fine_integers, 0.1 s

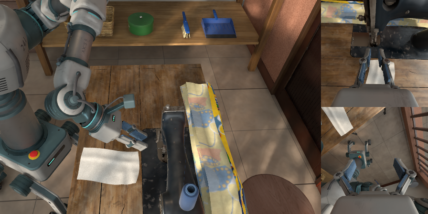R 446 -302 1017, 0 0 -100, 0 -100 0, 96. L 632 -47 841, 63 34 -70, 48 -88 0, 19. Camera 813 -374 1401, -24 61 -75, 91 41 4
44617,-30179,101689,31411,1,31,9598,63231,-4664,84089,-26563,-6745,-11074,1926

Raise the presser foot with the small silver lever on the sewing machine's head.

44642,-30179,101665,31416,3,20,9600,63701,-4463,84035,-26563,-6744,-11066,1925
